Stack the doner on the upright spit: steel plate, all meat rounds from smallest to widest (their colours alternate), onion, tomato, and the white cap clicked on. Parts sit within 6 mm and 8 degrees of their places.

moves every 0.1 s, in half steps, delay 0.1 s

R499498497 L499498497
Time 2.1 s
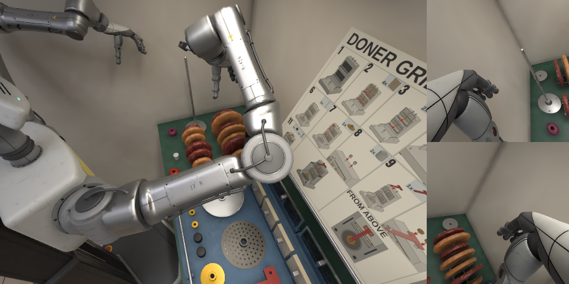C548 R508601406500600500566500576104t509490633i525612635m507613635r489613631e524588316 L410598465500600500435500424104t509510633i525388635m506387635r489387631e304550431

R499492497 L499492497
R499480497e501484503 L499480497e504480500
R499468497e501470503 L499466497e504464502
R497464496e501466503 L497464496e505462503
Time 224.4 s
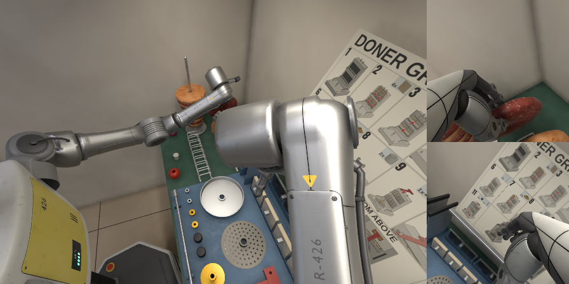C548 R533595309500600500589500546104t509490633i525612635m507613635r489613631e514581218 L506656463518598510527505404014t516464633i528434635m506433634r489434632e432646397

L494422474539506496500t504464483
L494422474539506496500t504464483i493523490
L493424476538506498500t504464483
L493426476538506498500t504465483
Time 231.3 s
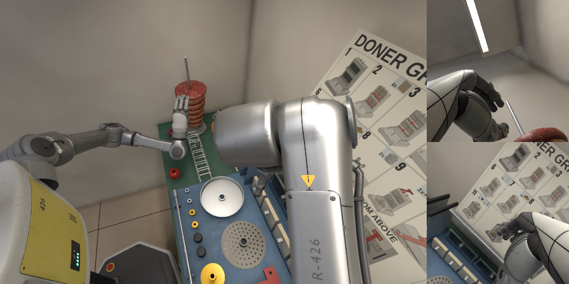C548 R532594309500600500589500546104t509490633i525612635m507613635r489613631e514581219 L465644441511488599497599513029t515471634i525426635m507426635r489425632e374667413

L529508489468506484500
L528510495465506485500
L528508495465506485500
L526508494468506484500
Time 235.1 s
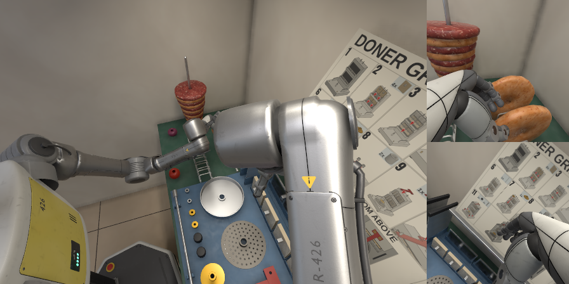C548 R532595309500600500589500546104t509490633i525612635m507613635r489613631e514581218 L505678429562576517528498404032t515474634i525425635m507425635r489424632e407685376

L524532506
L522526505
L512514502
L502504501
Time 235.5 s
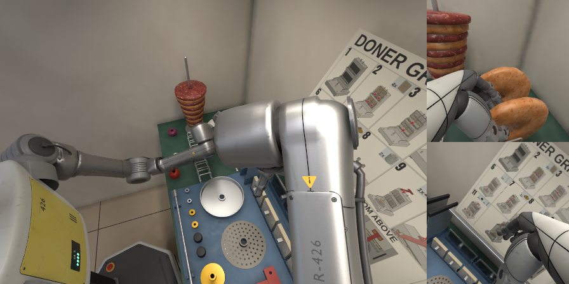C548 R532595309500600500589500546104t509490633i525612635m507613635r489613631e514581218 L510685430562576517528498404032t515474634i525425635m507425635r489424632e409684375

hold
Li500501500m500501500r500503500
Lt501496500i500504500m500505500r500506500
hold
Li500504500m500505500r500506500
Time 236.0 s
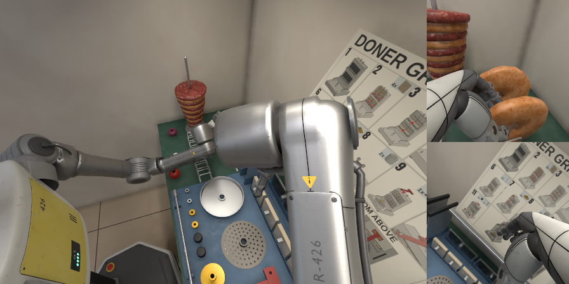C548 R532595309500600500589500546104t509490633i525612635m507613635r489613631e514581218 L510685430562576517528498404031t515473634i525426635m507427635r489427632e409684375

Lt500497500i500504500m500505500r500506500
Li500504500m500505500r500506500
Lt500498500i500504500m500505500r500506499
Lt500497500i500504500m500505500
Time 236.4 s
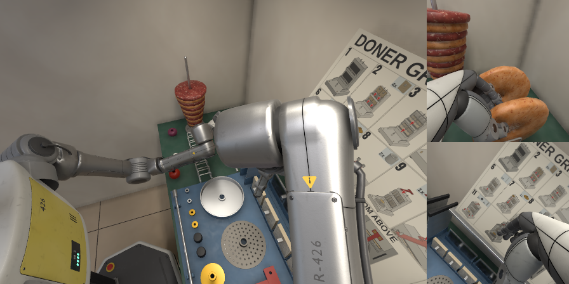C548 R532595309500600500589500546104t509490633i525612635m507613635r489613631e514581218 L510685430562576517528498404021t515469634i525432635m507433635r489434632e409684375

Lt500501500i500504500m500505500r500501499
Li500504500m499500500
Lt500501500i500504500
Li500505500
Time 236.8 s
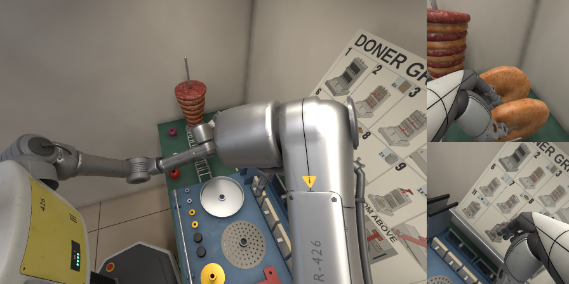C548 R532595309500600500589500546104t509490633i525612635m507613635r489613631e514581218 L510685431562576517528498404018t515471634i525436635m507437636r489436631e409684375

Lt500498500i500501500m500501500
Lt502482496i499507497m500506498r500501500
Lt504467488i497515493m500510496r500503499
Lt505458481i496521489m500512494r500505498
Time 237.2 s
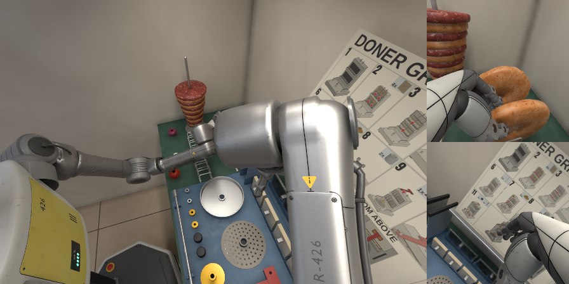C548 R532595309500600500589500546104t509490633i525612635m507613635r489613631e514581218 L510685430562576517528498404017t515470634i525438636m506437635r489436631e409684375

Lt505461482i497522489m500512494r500506498
Lt504461482i499524489m500514494
Lt504462482
Lt504462482
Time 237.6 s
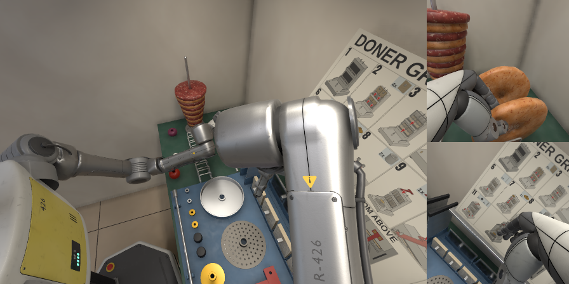C548 R532595309500600500589500546104t509490633i525612635m507613635r489613631e514581218 L511685431562576517528499404013t516467634i519438635m506438635r489438631e409684375

Lt504461482i498523490m498513494
L498492499t504461482i497521490
L492468498t504461482e507490513
L486436497t504460482r500506498
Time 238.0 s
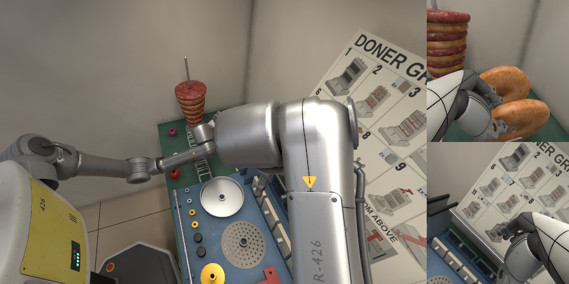C548 R532595309500600500589500546104t509490633i525612635m507613635r489613631e514581218 L510685430562576517528498404013t516468634i527440635m506438635r489437631e409684375

L481404494t504459481i491518491m500512494r500505498
L477388492503500499500t504459481
L476392489511500504500t505459481i491519491e526470523
L476408489520498509500t505460481i492521490r500504499e519472529
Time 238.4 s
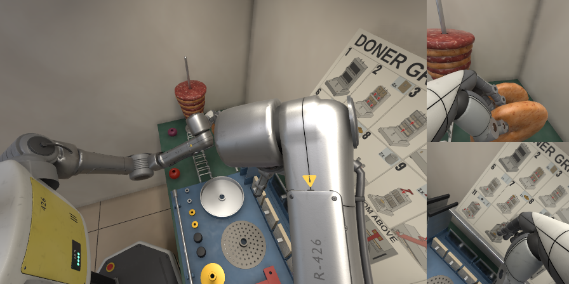C548 R532594309500600500589500546104t509490633i525612635m507613635r489613631e514581218 L507668430562576517528499404013t516468634i529440635m507439635r489438630e413681378

L480428491528496511500t505459481e512478525
L483442489533496514500t505459481e505482521
L483446489536496513500t505460481i493522489e501484523
L481446489536496513500t505460481i495524488r500504499e500484525
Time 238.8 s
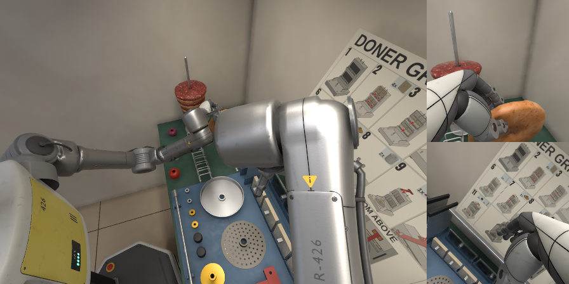C548 R533595309500600500589500546104t509490633i525612635m507613635r489613631e514581218 L503653428555577534530520407013t516467634i526438636m507439635r489439631e416676383

L480448491534496512500t505460481e501486519
L482448492534496512500t505461481i495524488e506494501
L482446495535496515500t505461482e509502487
L482444495535496515500t505461482e506498497
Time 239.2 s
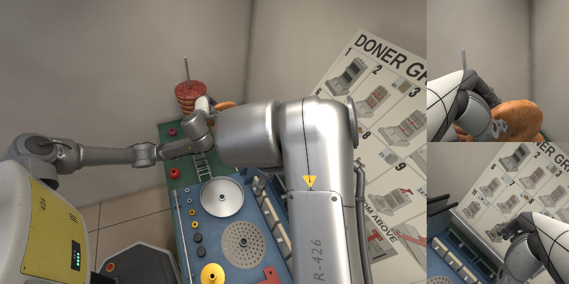C548 R532595309500600500589500546104t509490633i525612635m507613635r489613631e514581218 L499642427546570555529546416013t516467634i523437636m507439635r489440630e416674387

L480444496536494513500t505461482r500504499
L479442497536494513500t505461482
L478440502536496513500t505461482
L479440505536496513500t505461482r500505498
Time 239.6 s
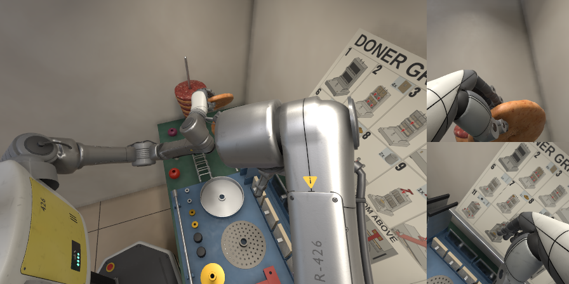C548 R533595309500600500589500546104t509490633i525612635m507613635r489613631e514581218 L495629427536558573525570433013t516467634i525438636m507439635r489439631e416672389

L478438506536496513500t505461482
L478436506535496515500t505461482e480468548
L477432508535496515500t505461482e478464552
L474430511536496513500t505461482e475464550
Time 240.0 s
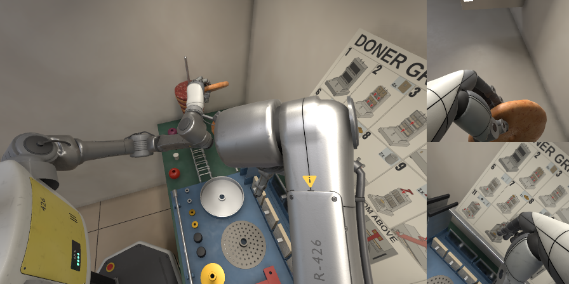C548 R532595309500600500589500546104t509490633i525612635m507613635r489613631e514581218 L490616429528540587518587454013t516467634i525438636m507439635r489439631e412666399

L474432513536496513500t504461482e470464550
L474430518536496513500t504461482e465460551
L471434523538496514500t504461482e455458553
L466440529538496514500t504461482r500506498e442458555
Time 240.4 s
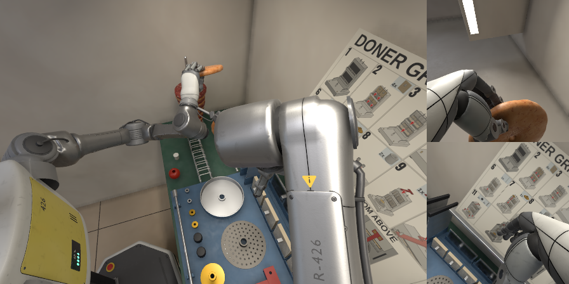C548 R532595309500600500589500546104t509490633i525612635m507613635r489613631e514581218 L485600433522519596509597479013t516467634i525438636m507439635r489439631e406658410

L457452545536496513500t504461482e425458557
L451464560536496513500t504461482e409458553
L448490574530496512500t504461482e398464544
L446514582523498508500t504461482i495525487r500507497e399472533
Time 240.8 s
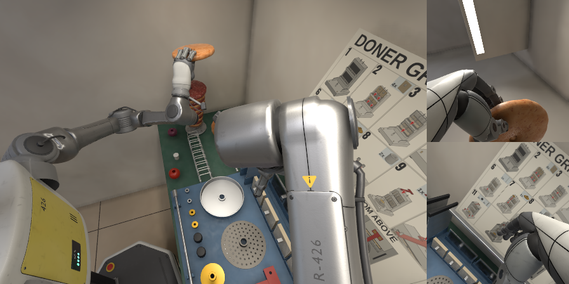C548 R532595309500600500589500546104t509490633i525612635m507613635r489613631e514581218 L477589443518495598499600505013t516467634i525438636m507439635r489439632e390649421

L454530571515498506500t504461482e420484520
L468530553508498502500t504461482e450492509
L483516527504500500500t504461482
Lt504461482
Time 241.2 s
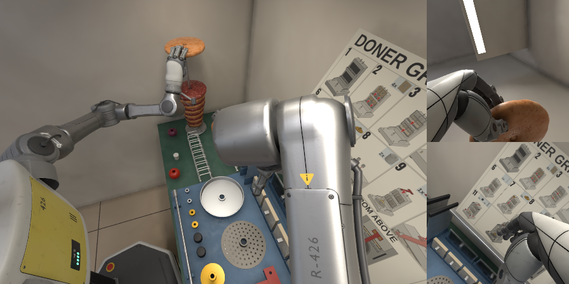C548 R532594309500600500589500546104t509490633i525612635m507613635r489613631e514581218 L467595459517485597494599516013t516467634i526438636m507439635r489439632e372645427

Lt504461482
Lt504461482
Lt504461482
Lt504461482
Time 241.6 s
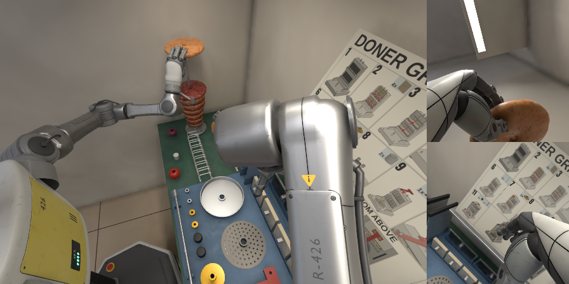C548 R532595309500600500589500546104t509490633i525612635m507613635r489613631e514581218 L467595460517485597494598516013t516467634i526438636m507439635r489439632e371645427

L498494495t504461482
L499494493t504461482
Lt504461482m499511494
Lt504461482
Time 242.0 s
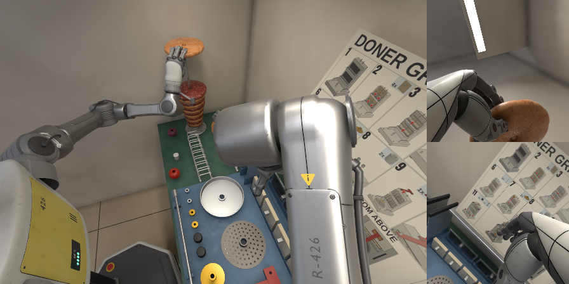C548 R532595309500600500589500546104t509490633i525612635m507613635r489613631e514581218 L467595459517485597494599516013t516467634i526438636m507439635r489439632e371645427

Lt505461482
L497494496504500500500t505461482
L497498496501500498500t505461482r500508497
L495504497497500496500t505461482
L495510497493500496500t505461482i494525487
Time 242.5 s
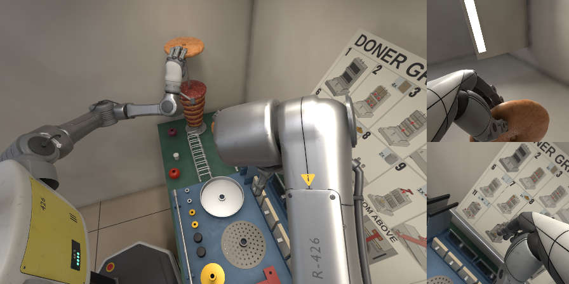C548 R532595309500600500589500546104t509490633i525612635m507613635r489613631e514581218 L467595459517485597495599516013t516467634i527438636m507439635r489439632e371645426

L493512496491500495500t505461482r501509496
L494514494494500494500t505461482
L496518495t505461482
L499522497t505461482r500508496
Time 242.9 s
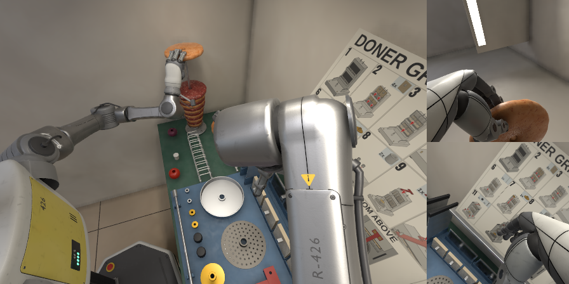C548 R532595309500600500589500546104t509490633i525612635m507613635r489613631e514581218 L466599459517491598498600509013t516467634i525438636m507439635r489440632e372648425

L499524497t505461482
L497530496t505461482
L497544496t505461482r500507497e498516492
L499562497t505461482e497522489
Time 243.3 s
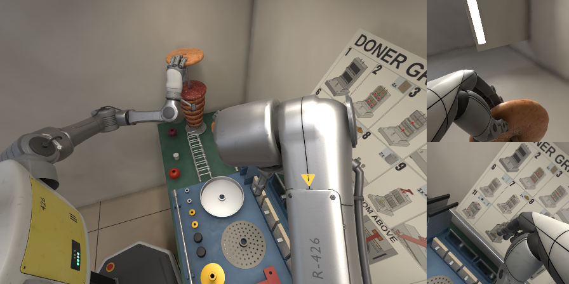C548 R532595309500600500589500546104t509490633i525612635m507613635r489613631e514581218 L466606459517491598499600509013t516467634i525438636m507439635r489440632e371651423

L499578497500500500500t505461482e498530483
L499582497t505461482e499532481
L496576498t505461482e501530482
L497562496t505461482r500508496e502524485
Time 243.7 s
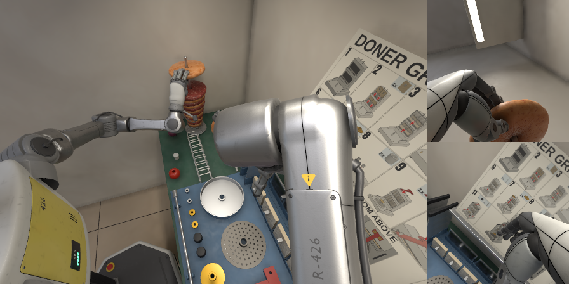C548 R532595309500600500589500546104t509490633i525612635m507613635r489613631e514581218 L466622459517492598498600509013t516467634i525438636m507439635r489439632e370657420

L497548496t505461483
L499530497500500500500t502479494i497513495m499506498r500504498
Lt500499500i500501500m500500501r500500501
L497496496t500501500i500499500m500499500r500499500
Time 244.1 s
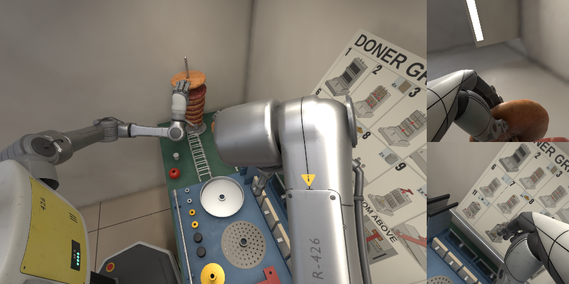C548 R532595309500600500589500546104t509490633i525612635m507613635r489613631e514581218 L466634459517492598499600508013t516468634i525438636m507439635r489439631e369662417

L496494491r500499500
Lt500498499i500499499m500499499r500499499
L498496495t501497499m500498500r500498500
Lt500500499i500495500m500494500r500495500
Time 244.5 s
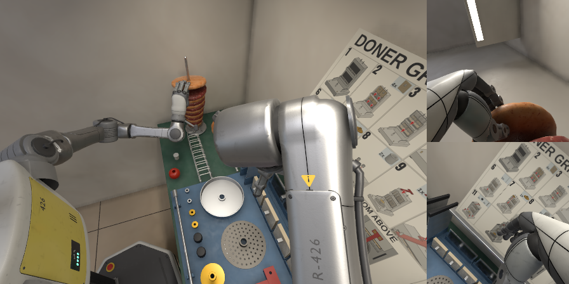C548 R532595309500600500589500546104t509490633i525612635m507613635r489613631e514581218 L466634458517492598499600508020t515473635i525437636m507438635r489438632e369662417

Lt500501499i500490500m500490500r500490500
Lm500491500r500490500
L498498495r499492500
L496502482t501495499
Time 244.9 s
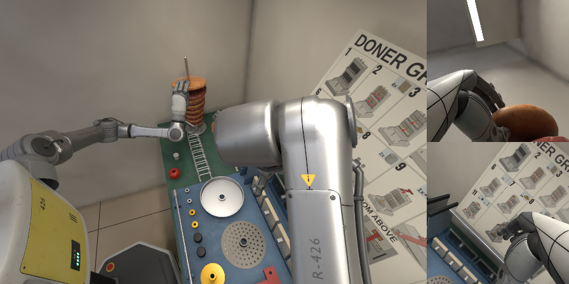C548 R532595309500600500589500546104t509490633i525612635m507613635r489613631e514581218 L466634458517492598499600509034t514479634i525428635m507428635r489429632e369662417

L493508467t501493499
L491510458t501493500
L492510457t501493500
L492504445t501493500
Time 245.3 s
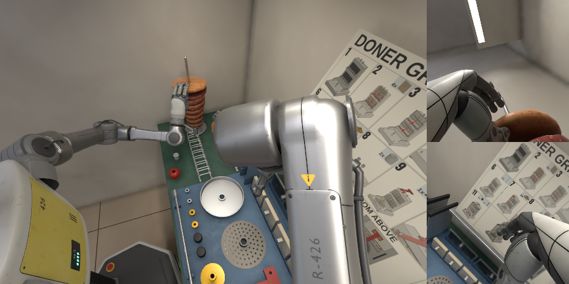C548 R532595309500600500589500546104t509490633i525612635m507613635r489613631e514581218 L465636453517492598498600509034t514477634i525426635m507427636r488425632e368664416

L492502436496500498500t501496500i499499500m500498500r500499500
L503506437485502494500t500501500e524528477
L517510448474504490500e540532469
L526510462468504487500i500499500e551536462
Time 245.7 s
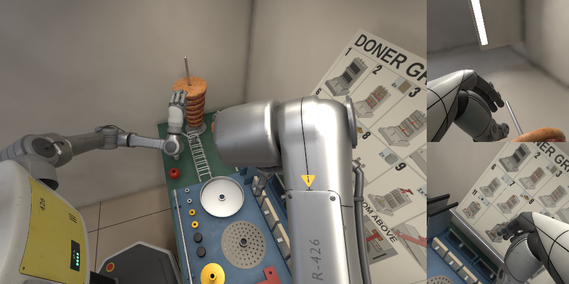C548 R532595309500600500589500546104t509490633i525612635m507613635r489613631e514581218 L464638440518497598501600503030t515471634i525426635m507425636r488425632e370669412

L528512470465504485500e552536460
L526514473465504485500e552530460
L525512475465504485500
L526514478465504485500
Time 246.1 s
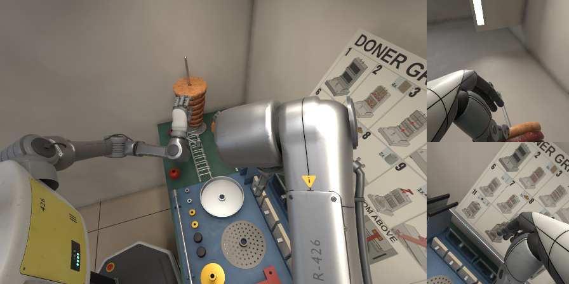C548 R532595309500600500589500546104t509490633i525612635m507613635r489613631e514581219 L470642433522520596510597478032t515473634i525425635m507425636r488424632e380676403

L526516478465504485500
L526514478467504486500
L526514478466504488500
L524516481464504487500e543512464
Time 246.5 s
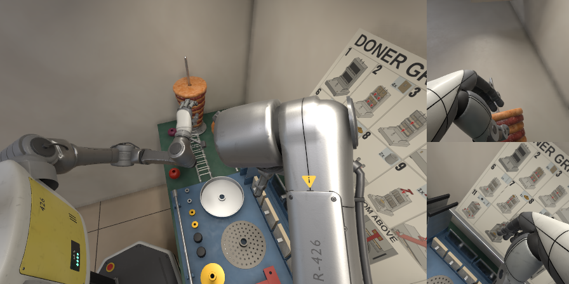C548 R532595309500600500589500546104t509490633i525612635m507613635r489613631e514581218 L476647428528541587519586453032t515473634i525425635m507425636r488424632e389682394

L524516481465506485500e541510463
L525516484465506485500e541520443
L524518486465504485500e541522434
L525520484465504485500
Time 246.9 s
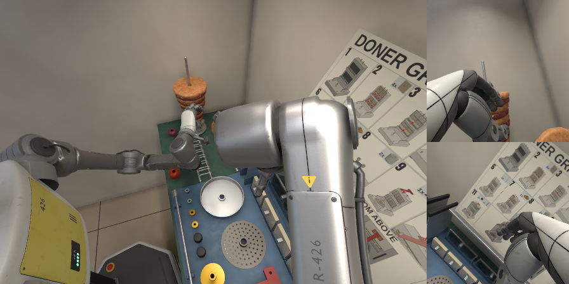C548 R532595309500600500589500546104t509490633i525612635m507613635r489613631e514581218 L483651424536560571525568431032t515473634i525425635m507425636r488424632e398685384

L525522484467504486500
L528524483467504486500e532498472
L531526481464504487500e532494479
L536530476464504487500e534496471
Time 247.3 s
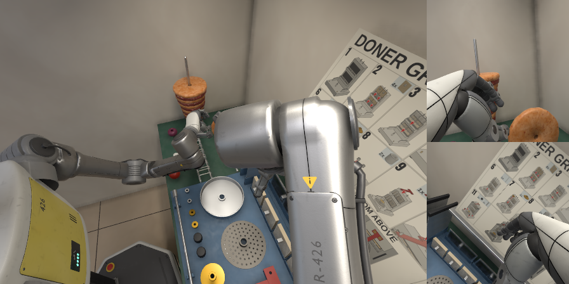C548 R532595308500600500589500546104t509490633i525612635m507613635r489613631e514581218 L489657420545572553529544415032t515473634i525425635m507425636r488424632e405687374

L540532474465504485500e533498461
L547534469465504485500e533498457
L548536467467504486500e532496458
L544536470470504488500
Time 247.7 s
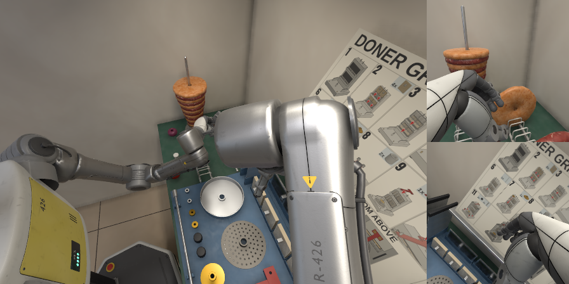C548 R532595309500600500589500546104t509490633i525612635m507613635r489613631e514581218 L499665413555578530529516406032t515473634i525425635m507425636r488424632e412686366

L534530475475504491500
L519516486487502495500
hold
hold
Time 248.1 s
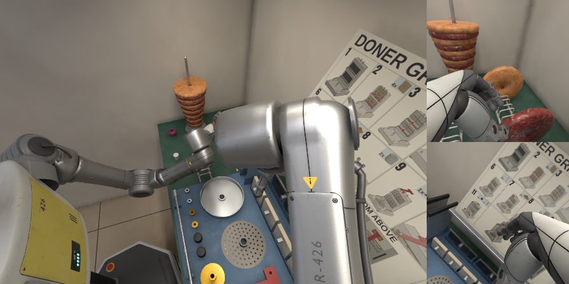C548 R533595308500600500589500546104t509490633i525612635m507613635r489613631e514581218 L507672407560578515527498404032t515473634i525425635m507425636r488424632e416686360

hold
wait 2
L496498503
L495500504
hold
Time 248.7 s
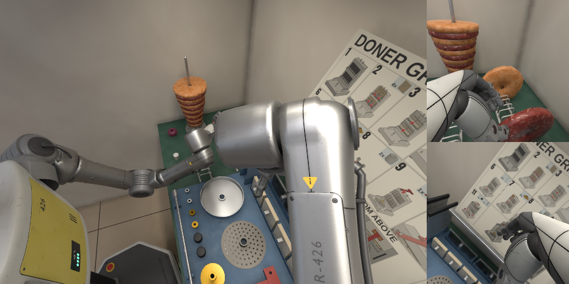C548 R533595308500600500589500546104t509490633i525612635m507613635r489613631e514581218 L507672407560578515527498404032t515473634i525425635m507425636r488424632e416686360

hold
hold
L512514502499500497500
L527530506e499496518
L530536508e495492534
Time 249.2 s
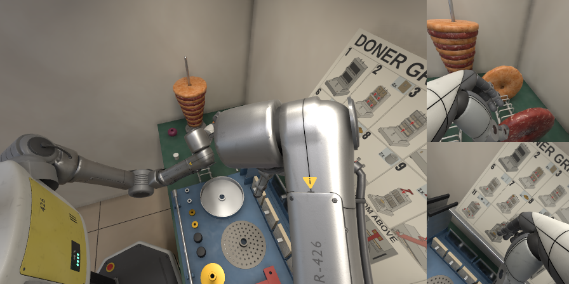C548 R532595308500600500589500546104t509490633i525612635m507613635r489613631e514581218 L508673408561578515527497404032t515473634i525425635m507425636r488424632e416686360

L525534509e495490538
L523532508498502499500e496488537
L519528506e498488533
L511516504e502492522
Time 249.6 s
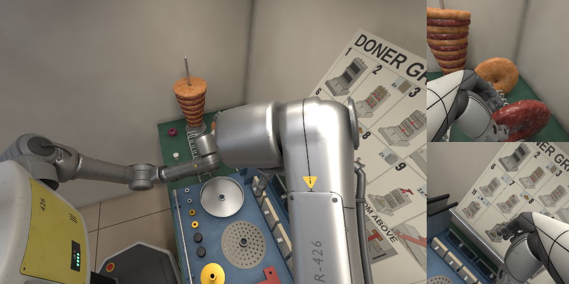C548 R533595309500600500589500546104t509490633i525612635m507613635r489613631e514581218 L515681409561578515527497404032t515473634i525425635m507425636r488424632e415684367

L502506501500500500500
L497498501
Lt500499500i500501500m500503499r500503500
Lt501496500i500504500m500506499r500506500
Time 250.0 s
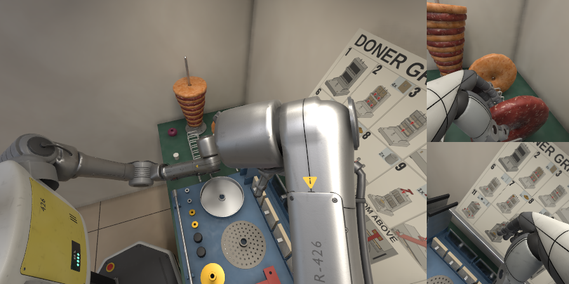C548 R533595308500600500589500546104t509490633i525612635m507613635r489613631e514581218 L517684410561578514527497404032t515473634i525425635m507425636r488424632e415684370

Lm500505500
Lt501496500i500505500m500504500r500506500
Lt500497500i500505500m500504500r500506500
Lt500497500m500505500r500506500
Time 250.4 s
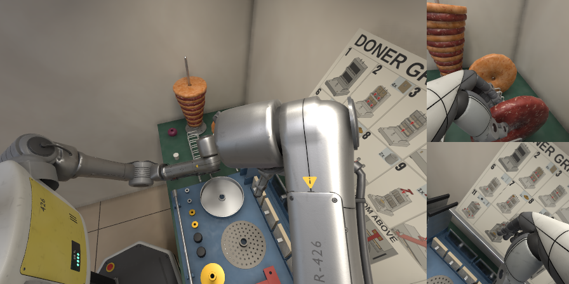C548 R532595309500600500589500546104t509490633i525612635m507613635r489613631e514581218 L517683410561578514527497404023t515469634i525430635m507430635r488431632e415684370

Lt500497500i500505500m500505500r500506499
Lt500501500i500505500m500505500r500501499
Li500505500m500501500
Lt500501500i500505500m500499500
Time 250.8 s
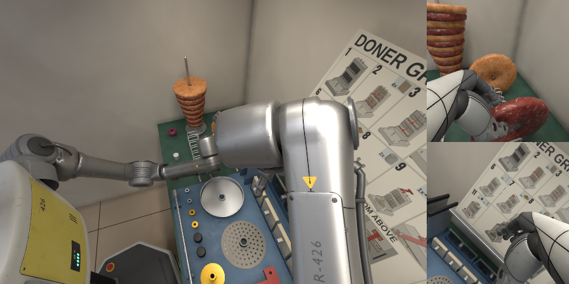C548 R532595309500600500589500546104t509490633i525612635m507613635r489613631e514581218 L517683410561578514527497404018t515470634i525435636m507436635r488435631e415684370

Lt500499500i500501500m500501500
Lt502483496i499507497m499505498r500501500
Lt504467488i498515493m499510496r500503499
Lt505458480i497522489m499512494r500505498
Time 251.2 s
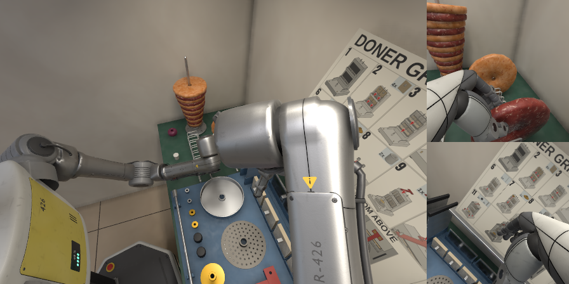C548 R532595308500600500589500546104t509490633i525612635m507613635r489613631e514581218 L517683410561578514527497404015t515468634i525437635m506436635r488435631e415684370

Lt505461482m500513494r500506498
Lt505461482i494522490m500513494
Lt505460481
Lt505459481m499511495
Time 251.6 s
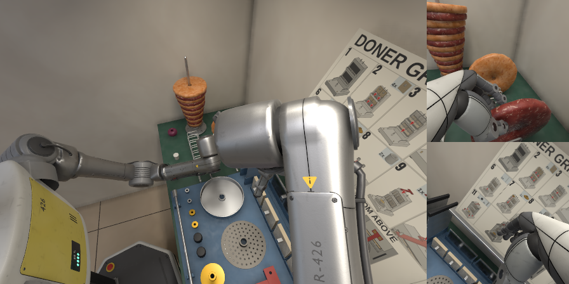C548 R532595308500600500589500546104t509490633i525612635m507613635r489613631e514581218 L517684410561578514527496404012t516468634i532440634m507438635r488437631e415684370

Lt506459480
L497492501t506459480i489520490
L492466498t506459481i489521490e503484527
L486434497t506459481i489522489e510476540
L480404496t506459481e522470530
L476390494503500499500t506460481e531468519
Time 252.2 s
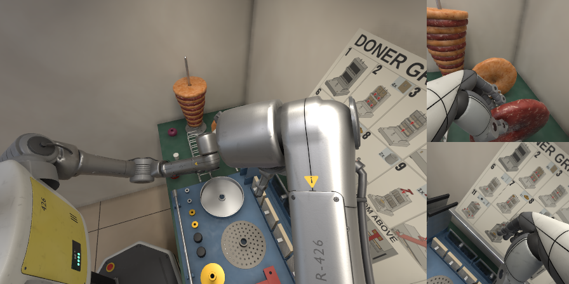C548 R533595309500600500589500546104t509490633i525612635m507613635r489613631e514581218 L516678410561578515527497404013t516467634i529439635m507438635r488437631e416681374

L474400493511500504500t506460481e528468520
L474426497520498509500t506460480r501503499e521480512
L474454502530496512500t506460480e509490509
L476470503533494514500t506460481e499498502
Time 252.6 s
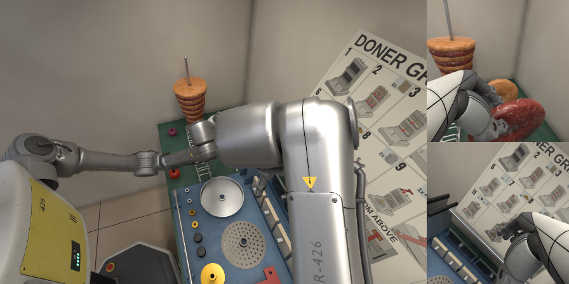C548 R532595308500600500589500546104t509490633i525612635m507613635r489613631e514581218 L510659409558579521528505404013t516467634i526438635m507438635r488438630e421676377

L474478502535494515500t506460481e497508489
L475480500536494513500t506461481e492510493
L477480501536494513500t506460481e489506503
L475476504535496515500t506460481e490508497
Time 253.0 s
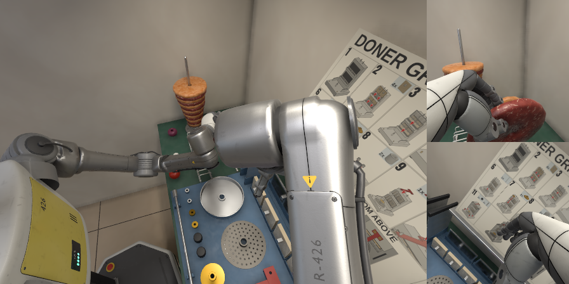C548 R532595309500600500589500546104t509490633i525612635m507613635r489613631e514581218 L505654410548576544530533410013t516467634i526437635m507438635r489438630e420677377

L475474504535496515500t506461481e492514486
L475470504536494513500t506461481e489512494
L477464505536494513500t506461481i495525487e491508500
L476460507535494515500t506461481e488504505
